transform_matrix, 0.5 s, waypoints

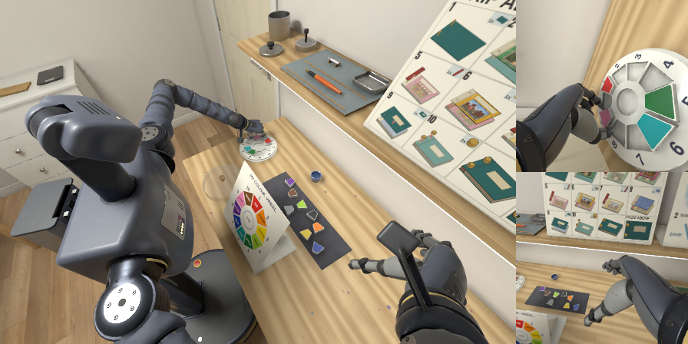R 527 -257 526, -8 57 -82, 99 15 0, 96, tips 15 -12 123, 21 106 124, 4 106 125, -13 107 122, -28 104 102. L 432 600 32, 1 38 -92, -100 7 2, 25, tips 15 -19 124, 15 -74 125, 6 -44 64, -10 -42 57, -22 -41 52. Camera 331 -354 915, 5 63 -78, 98 -20 -10
right matrix: -0.123 0.989 -0.083 0.527 0.811 0.148 0.566 -0.257 0.572 0.002 -0.820 0.526; gripper: 0.096; thumb: 0.015 -0.012 0.123; index: 0.021 0.106 0.124; middle: 0.004 0.106 0.125; ring: -0.013 0.107 0.122; little: -0.028 0.104 0.102
left matrix: -0.066 -0.998 0.010 0.432 -0.923 0.065 0.380 0.600 -0.380 0.016 -0.925 0.032; gripper: 0.025; thumb: 0.015 -0.019 0.124; index: 0.015 -0.074 0.125; middle: 0.006 -0.044 0.064; ring: -0.010 -0.042 0.057; little: -0.022 -0.041 0.052

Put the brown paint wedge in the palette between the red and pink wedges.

left matrix: -0.066 -0.998 0.010 0.438 -0.945 0.066 0.320 0.570 -0.319 0.012 -0.948 0.064; gripper: 0.032; thumb: 0.015 -0.015 0.124; index: 0.015 -0.079 0.125; middle: 0.006 -0.044 0.074; ring: -0.010 -0.041 0.063; little: -0.021 -0.039 0.059
